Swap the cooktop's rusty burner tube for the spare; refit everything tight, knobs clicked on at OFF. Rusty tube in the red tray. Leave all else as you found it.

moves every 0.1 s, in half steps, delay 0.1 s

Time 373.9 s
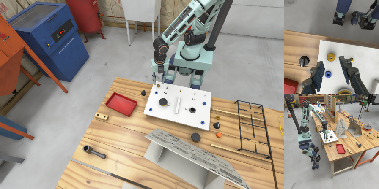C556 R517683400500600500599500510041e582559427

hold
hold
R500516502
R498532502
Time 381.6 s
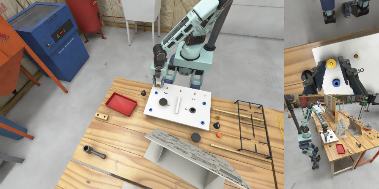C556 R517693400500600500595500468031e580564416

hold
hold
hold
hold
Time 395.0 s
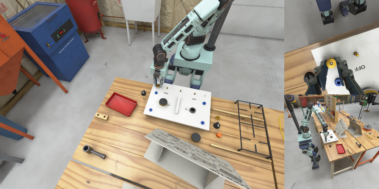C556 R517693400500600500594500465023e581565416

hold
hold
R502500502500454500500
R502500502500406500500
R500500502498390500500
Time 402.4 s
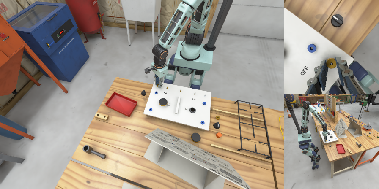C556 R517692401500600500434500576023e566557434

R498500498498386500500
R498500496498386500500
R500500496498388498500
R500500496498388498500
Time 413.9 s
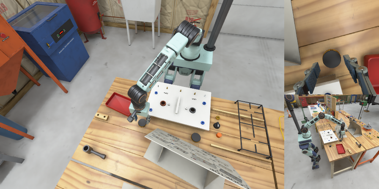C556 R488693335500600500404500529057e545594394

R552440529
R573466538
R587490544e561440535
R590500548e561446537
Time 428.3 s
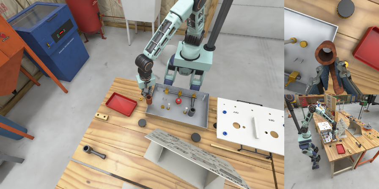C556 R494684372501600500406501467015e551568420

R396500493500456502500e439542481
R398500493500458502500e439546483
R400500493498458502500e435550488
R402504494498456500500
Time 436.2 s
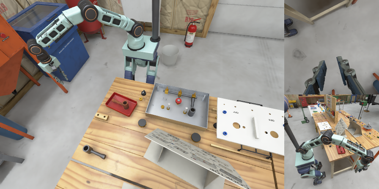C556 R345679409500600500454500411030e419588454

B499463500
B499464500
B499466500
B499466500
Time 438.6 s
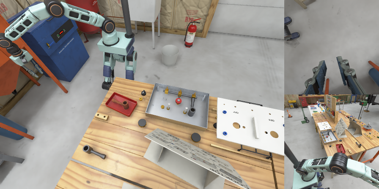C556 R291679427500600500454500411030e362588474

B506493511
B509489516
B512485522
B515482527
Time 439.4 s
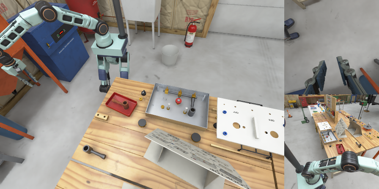C556 R290679402500600500467500406030e356588460

B527470547
B528468550
B530467554
B531466556
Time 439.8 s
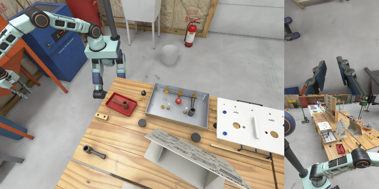C556 R294679376500600500482500402030e350588444

B532464558
B533464558
B533464558
B533463559
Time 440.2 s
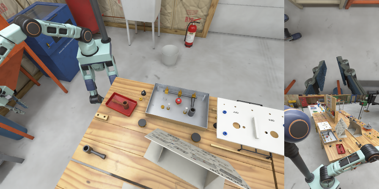C556 R303679347500600500499500400030e346588423

B533463558
B533464558
B532465556
B529467553
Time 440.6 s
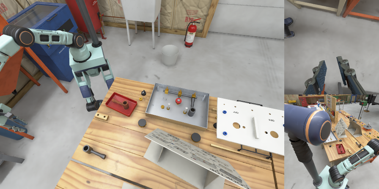C556 R317679318500600500517500401030e346588401

B528469550
B527470548
B525471545
B522474541
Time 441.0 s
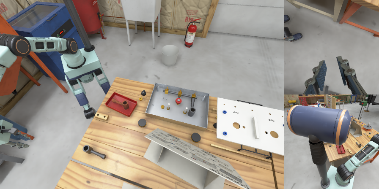C556 R334679297500600500532500405030e350588383

B520477537
B518480532
B515483527
B512486522
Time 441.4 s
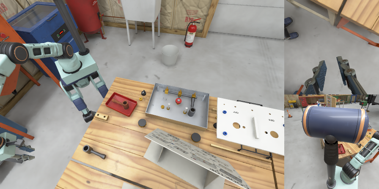C556 R347679283500600500542500409030e354588370

B509489517
B506492512
B503496506
hold
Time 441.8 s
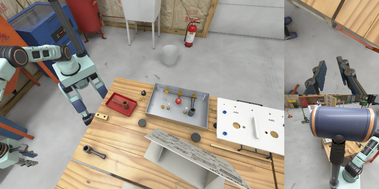C556 R353679278500600500546500411030e356588363

hold
hold
hold
R512502503500520500500
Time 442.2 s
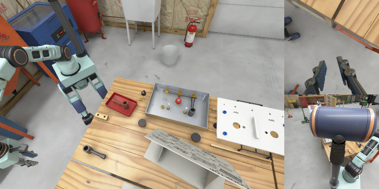C556 R353679278500600500546500411030e356588363

R526502504500542500500
R543504508500566500500
R553506511500584502500
R559506511500594502500
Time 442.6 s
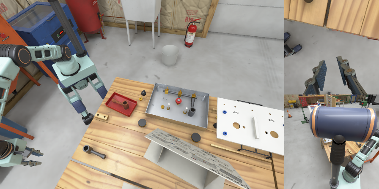C556 R360680279500600500509500400030e360588364

R559504511498596500500
R557506511498596500500
R557504511500596500500
R561506511500598500500
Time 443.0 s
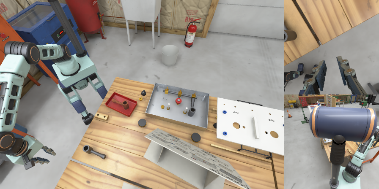C556 R373681281500600499440500420030e370587366

R559506511500596500500
R559506511500598500500
R559508511500598500500e553514511
R559508511500596500500
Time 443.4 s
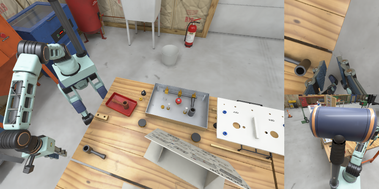C556 R386683284500600500402500481030e381588368

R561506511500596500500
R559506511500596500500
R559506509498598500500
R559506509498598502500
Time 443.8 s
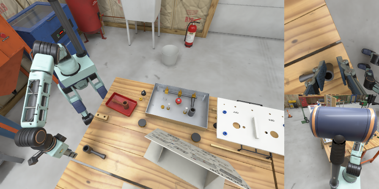C556 R400684286500600500415500552030e391592371

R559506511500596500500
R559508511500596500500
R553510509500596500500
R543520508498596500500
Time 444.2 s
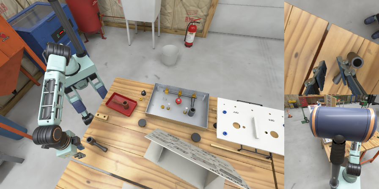C556 R413686288500600500472500596030e400596373

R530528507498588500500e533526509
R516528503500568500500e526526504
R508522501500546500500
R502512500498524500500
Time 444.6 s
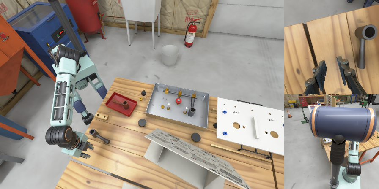C556 R418691290499600500529500596030e407602375

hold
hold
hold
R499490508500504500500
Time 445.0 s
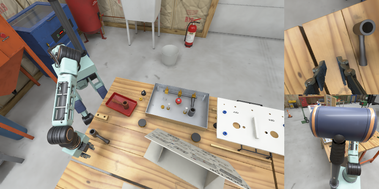C556 R419692290500600500536501593030e408603375

R502480522500506498500
R506484549500508498500
R510496571500512500500
R511506579502512502500
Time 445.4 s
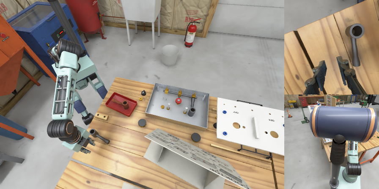C556 R419690297501600500541500591030e410598380

R510512573502510502500
R507514555502508500500
R505510537502506500500
R501504516
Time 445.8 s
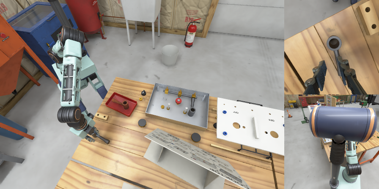C556 R422692311500600500547500588030e413590392

hold
R500500500500500500500
hold
hold
R503514508
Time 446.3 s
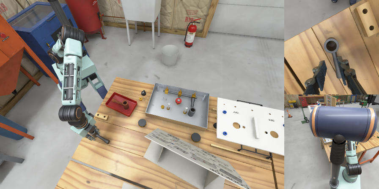C556 R422692312500600500548500588030e414589394

R505528514
R503536512
R501540506
R500542502
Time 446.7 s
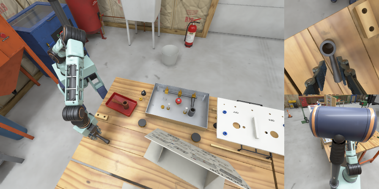C556 R422697315500600500548500588030e415591394

R500538502
R500528500
R500518500
R502508500
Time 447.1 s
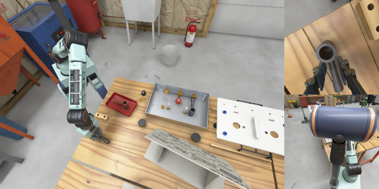C556 R422706315500600500548500588030e417594392

hold
R500500500
R500500500500500500477
hold
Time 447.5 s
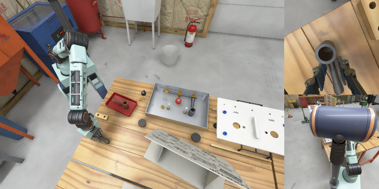C556 R422707315500600500548500588030e417594392

hold
hold
hold
hold
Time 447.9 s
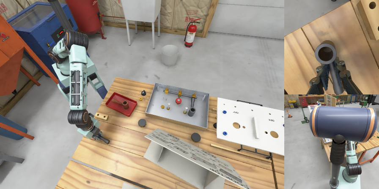C556 R422707315500600500548500588015e417594392

hold
hold
R500488500
R500474500
R500450500
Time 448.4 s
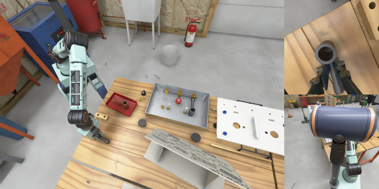C556 R423706315500600500548500588015e417594392

R500434500500492500500e490476517
R500428500500460500500
R500434502502424500500
R494436501502406500500
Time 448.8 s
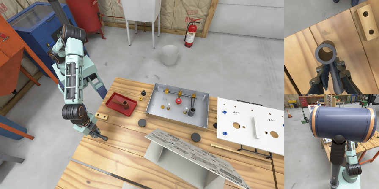C556 R423693315500600500536500593015e414588396

R489442507502402500500
R483456517500404500500
R474470524500404500500
R463482533502402500500
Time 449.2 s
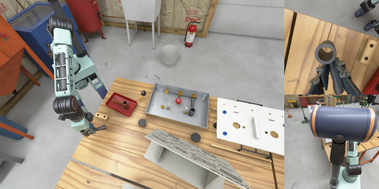C556 R420681317500600500465500594015e404578397

R454492540502404500500
R450498544502404500500
R448498546502402500500
R450500546502404500500
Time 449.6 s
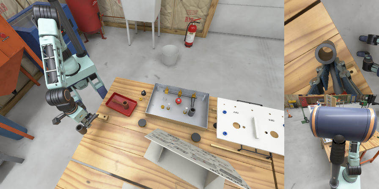C556 R411678325500600500411500545015e392568401

R450500546502402500500e450470526
R450500544502406500500e452472526
R452498542502410500500e452476524
R463498531502432500500
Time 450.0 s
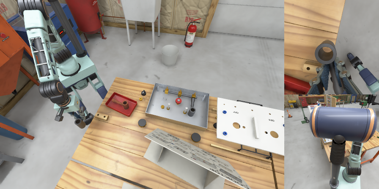C556 R400678335500600500404500473015e380561407

R476500522502454500500
R489500511500476500500
R496500504500492500500
hold
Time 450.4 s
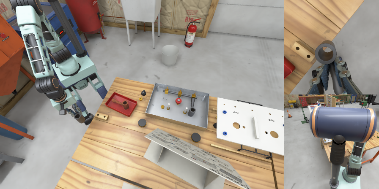C556 R394678340500600500420500440015e374559410

hold
hold
B498502497
B496505492
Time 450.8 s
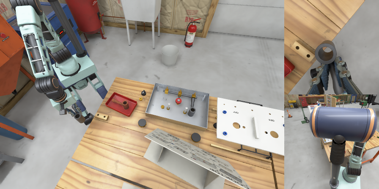C556 R394678340500600500421500439015e374559410

B493509487
B490513481
B487516476
B485520471
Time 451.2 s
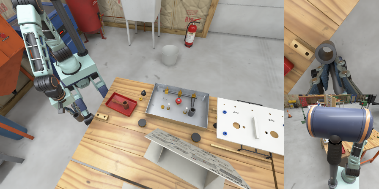C556 R391678343500600500418500442015e374559414

B483523467
B481526462
B479528458
B477531454
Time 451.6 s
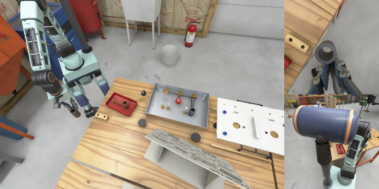C556 R384678352500600500412500452015e375559426

B475533451
B474535448
B473537445
B473538445
